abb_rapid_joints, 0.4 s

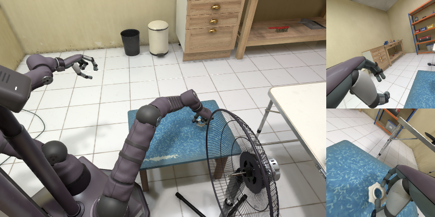R joints -25 53 -23 78 -42 43 88, 756 -185 441, -3 9 -100, 66 -75 -9, 19, tips 15 17 122, 16 66 123, 7 36 68, -9 36 59, -23 34 53. L joints -26 -44 -11 133 -42 29 39, 428 301 793, 50 -30 -81, -87 -18 -47, 34, tips 15 -17 139, 24 -66 140, 6 -66 141, -9 -32 70, -22 -32 62. Torso joints 26. Camera -80 -558 1406, 57 45 -69, 61 -79 -2
T_ROB_R: MoveAbsJ [-25.0,53.0,-23.1,78.2,-41.9,42.9,87.8], vmax, fine, tool0;
T_ROB_R: g_MoveTo 18.9;
T_ROB_R: Set_thumb [15.4,17.0,121.6];
T_ROB_R: Set_index [15.7,65.7,122.6];
T_ROB_R: Set_middle [6.6,36.2,68.0];
T_ROB_R: Set_ring [-9.0,35.8,59.4];
T_ROB_R: Set_little [-23.2,34.4,53.5];
T_ROB_L: MoveAbsJ [-25.5,-43.6,-10.8,132.6,-42.1,28.9,38.7], vmax, fine, tool0;
T_ROB_L: g_MoveTo 34.3;
T_ROB_L: Set_thumb [15.0,-16.9,139.3];
T_ROB_L: Set_index [23.9,-65.9,140.4];
T_ROB_L: Set_middle [6.3,-66.4,140.6];
T_ROB_L: Set_ring [-8.9,-32.2,69.7];
T_ROB_L: Set_little [-22.3,-32.0,62.5];
Set_torso [25.7];

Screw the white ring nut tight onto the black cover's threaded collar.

T_ROB_R: MoveAbsJ [-16.4,39.6,-11.6,87.7,-30.4,35.0,76.0], vmax, fine, tool0;
T_ROB_R: g_MoveTo 3.6;
T_ROB_R: Set_thumb [14.9,20.4,120.7];
T_ROB_R: Set_index [16.3,61.6,121.3];
T_ROB_R: Set_middle [6.6,36.3,68.0];
T_ROB_R: Set_ring [-9.0,35.8,59.3];
T_ROB_R: Set_little [-23.2,34.4,53.4];
T_ROB_L: g_MoveTo 34.1;
T_ROB_L: Set_thumb [14.9,-17.1,139.2];
T_ROB_L: Set_index [23.9,-66.0,140.4];
T_ROB_L: Set_middle [6.3,-66.5,140.7];
T_ROB_L: Set_ring [-8.9,-32.2,69.8];
T_ROB_L: Set_little [-22.3,-32.0,62.6];
